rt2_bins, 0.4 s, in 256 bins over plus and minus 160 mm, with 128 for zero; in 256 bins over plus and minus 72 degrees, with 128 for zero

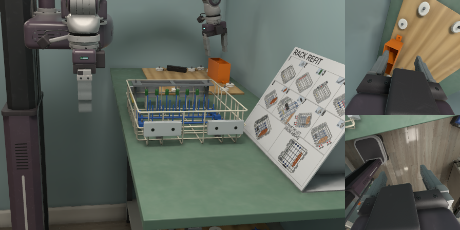R 62 -515 173, 0 0 -100, 0 -100 0, 94. L 615 303 151, 18 4 -98, -95 -24 -18, 73. Base. Camera 70 -1498 459, 19 93 -31, 98 -18 4

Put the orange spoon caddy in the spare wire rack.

0 128 129 128 128 128 128 0 157 183 109 129 125 112 57 128 128 128
